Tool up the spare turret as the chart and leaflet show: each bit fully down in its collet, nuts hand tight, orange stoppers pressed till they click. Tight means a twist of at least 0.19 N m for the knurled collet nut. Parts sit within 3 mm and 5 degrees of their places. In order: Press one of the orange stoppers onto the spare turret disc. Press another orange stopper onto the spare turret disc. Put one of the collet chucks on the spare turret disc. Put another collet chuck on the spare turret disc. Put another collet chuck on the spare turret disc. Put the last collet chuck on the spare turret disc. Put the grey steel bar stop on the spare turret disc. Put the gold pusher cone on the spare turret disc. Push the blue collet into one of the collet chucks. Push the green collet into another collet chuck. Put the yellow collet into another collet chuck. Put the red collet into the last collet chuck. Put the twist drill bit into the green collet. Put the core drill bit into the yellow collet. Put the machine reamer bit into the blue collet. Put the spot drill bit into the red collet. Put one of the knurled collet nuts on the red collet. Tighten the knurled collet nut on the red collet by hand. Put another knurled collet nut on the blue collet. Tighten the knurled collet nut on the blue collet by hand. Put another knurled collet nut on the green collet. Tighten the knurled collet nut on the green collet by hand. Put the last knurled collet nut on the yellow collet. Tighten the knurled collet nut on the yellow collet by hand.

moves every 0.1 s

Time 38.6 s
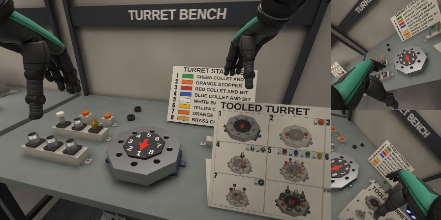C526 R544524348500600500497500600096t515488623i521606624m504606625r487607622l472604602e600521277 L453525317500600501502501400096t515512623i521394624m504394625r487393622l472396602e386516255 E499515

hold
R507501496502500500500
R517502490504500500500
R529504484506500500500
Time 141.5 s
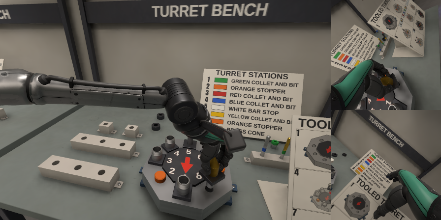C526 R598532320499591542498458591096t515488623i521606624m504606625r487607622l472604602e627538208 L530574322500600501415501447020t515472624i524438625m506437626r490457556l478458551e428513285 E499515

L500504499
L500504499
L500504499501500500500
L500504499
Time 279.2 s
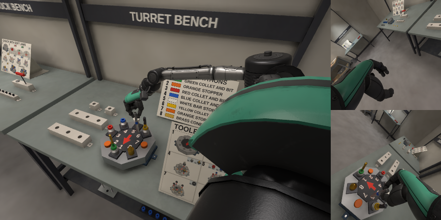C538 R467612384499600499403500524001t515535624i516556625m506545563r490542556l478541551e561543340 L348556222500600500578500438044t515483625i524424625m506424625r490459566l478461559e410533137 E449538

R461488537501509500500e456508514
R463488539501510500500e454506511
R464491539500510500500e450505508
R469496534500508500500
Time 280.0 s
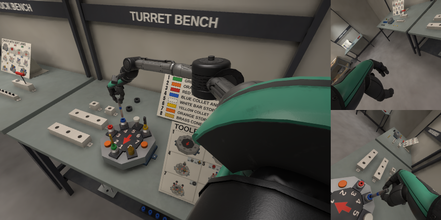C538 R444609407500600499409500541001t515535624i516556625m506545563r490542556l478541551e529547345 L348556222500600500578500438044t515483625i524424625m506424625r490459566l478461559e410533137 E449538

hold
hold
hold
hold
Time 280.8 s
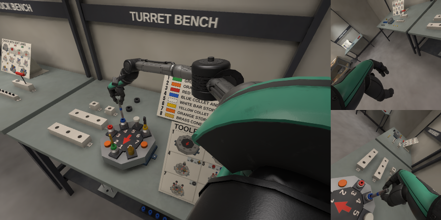C538 R444610407500600500409500541001t515535624i516556625m506545563r490542556l478541551e529548345 L348556222500600500578500438044t515483625i524424625m506424625r490459566l478461559e410533137 E449538

R499505500
R499504500
R500503500
R500503499
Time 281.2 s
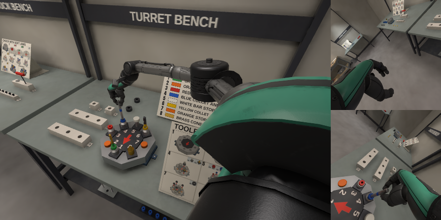C538 R444612407500600500409500541001t515535624i516556625m506545563r490543556l478542551e529549345 L348556222500600500578500438044t515483625i524424625m506424625r490459566l478461559e410533137 E449538

R501502499
R500502500
hold
R500502500
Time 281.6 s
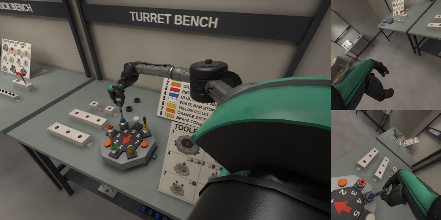C538 R444613408500600500409500541001t515535624i516556625m506545563r490543556l478542551e528549345 L348556222500600500578500438044t515483625i524424625m506424625r490459566l478461559e410533137 E449538

R500502499
R500503499
R500504500
R500505500
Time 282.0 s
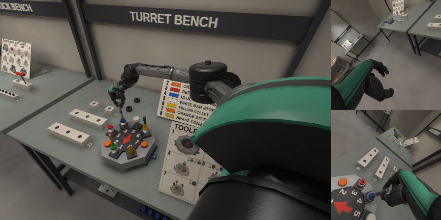C538 R444615407500600500409500541001t515535624i516556625m506545563r490543556l478542551e528550345 L348556222500600500578500438044t515483625i524424625m506424625r490459566l478461559e410533137 E449538

R500506500
R500506500
R500505500
R500505500
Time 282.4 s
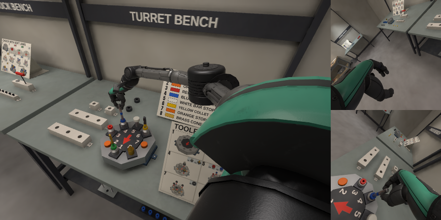C538 R443618407500600500409500541001t515535624i516556625m506545563r490543556l478542551e527551344 L348556222500600500578500438044t515483625i524424625m506424625r490459566l478461559e410533137 E449538

R501505500
R500505499
R500505499
R500506500
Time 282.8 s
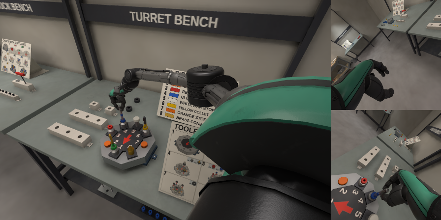C538 R443620407500600500409500541001t515535624i516556625m506545563r490543556l478542551e526552344 L348556222500600500578500438044t515483625i524424625m506424625r490459566l478461559e410533137 E449538

R500506500
R500505500
R500505500
R500505500
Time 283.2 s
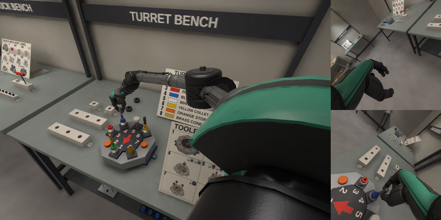C538 R443623407500600500409500541001t515535624i516556625m506545563r490543556l478542551e525553344 L348556222500600500578500438044t515483625i524424625m506424625r490459566l478461559e410533137 E449538

R500504500
R500504500
R500504500
R500504499
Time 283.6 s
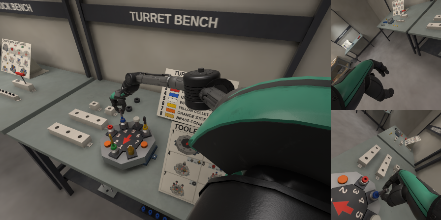C538 R443624408499600500409499541001t515535624i516556625m506545563r490543556l478542551e525554343 L348556222500600500578500438044t515483625i524424625m506424625r490459566l478461559e410533137 E449538

hold
R500499500
hold
hold
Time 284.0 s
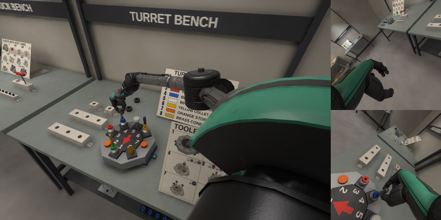C538 R443624408500600500409500541001t516535624i516556625m506545563r490543556l478542551e525554343 L348556222500600500578500438044t515483625i524424625m506424625r490459566l478461559e410533137 E449538

hold
hold
hold
R501500500t501508497i501492497
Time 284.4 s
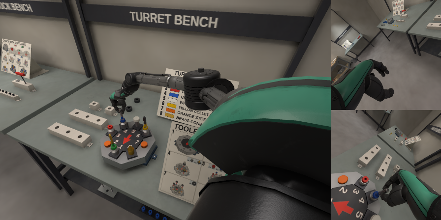C538 R443624408500600500409500541001t516535624i516556625m506545563r490543556l478542551e524554343 L348556222500600500578500438044t515483625i524424625m506424625r490459566l478461559e410533137 E449538

Rt500502499i500498499
Rt500499500i500501500
R500500499t500499500i500502500
Rt500499500i500502500
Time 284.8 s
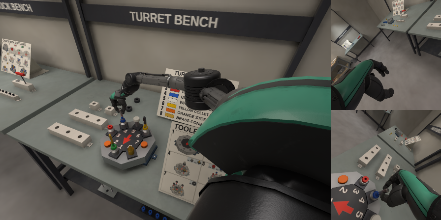C538 R443624407500600500409500541004t515533624i516558625m506545563r490543556l478542551e525554343 L348556222500600500578500438044t515483625i524424625m506424625r490459566l478461559e410533137 E449538

Rt501498500i500502500
Rt500494500i499507500m500500502r500499502l500499501
Rt500491500i499510500m500498504r500499504l500499503
Ri499509500m500499508r500498507l500498506
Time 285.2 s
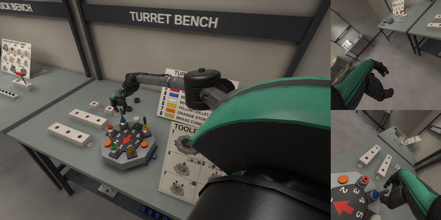C538 R443624407500600500409500541012t515528624i516564625m506544565r490542557l478541552e525554343 L348556222500600500578500438044t515483625i524424625m506424625r490459566l478461559e410533137 E449538

Rt500496500m500500505l501499505
Rm500500503l501500502
Rm500500502r500500502l501500502
R500497500m500500502r500500502l500500502
